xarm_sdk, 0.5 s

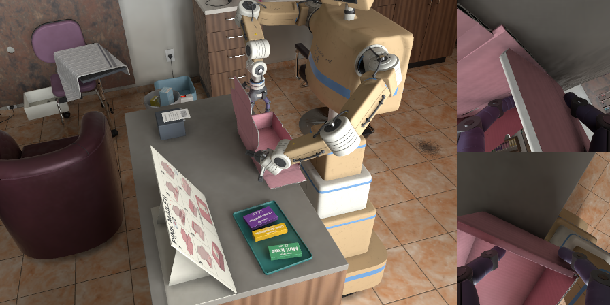R 327 -100 943, -4 -1 -100, -89 -45 5, 71, tips 0 -46 146, 0 41 147. L 384 107 902, -9 -85 -52, 90 -30 32, 60, tips 0 48 146, 0 -28 144. Base. Camera 779 1359 1924, -17 -78 -61, -97 25 -5
right.set_servo_cartesian([326.8, -100.1, 943.0, 177.4, 0.4, -63.4])
right.set_gripper_position(476)
right.move_thumb(0.0, -46.2, 146.0)
right.move_index(0.0, 41.1, 147.2)
left.set_servo_cartesian([383.8, 107.4, 902.2, 148.6, 52.2, 46.0])
left.set_gripper_position(405)
left.move_thumb(0.0, 48.4, 145.9)
left.move_index(0.0, -28.3, 144.1)
base.move(0.0, 0.0, 0.0)

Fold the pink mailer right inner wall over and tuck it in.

right.set_servo_cartesian([331.3, -98.8, 976.9, 178.7, 3.3, -72.7])
right.set_gripper_position(488)
right.move_thumb(0.0, -45.5, 146.0)
right.move_index(0.0, 44.3, 146.2)
left.set_servo_cartesian([382.1, 108.7, 893.3, 148.2, 51.4, 46.1])
left.set_gripper_position(496)
left.move_thumb(0.0, 45.5, 146.0)
left.move_index(0.0, -43.9, 146.8)
base.move(0.0, 0.2, 0.0)
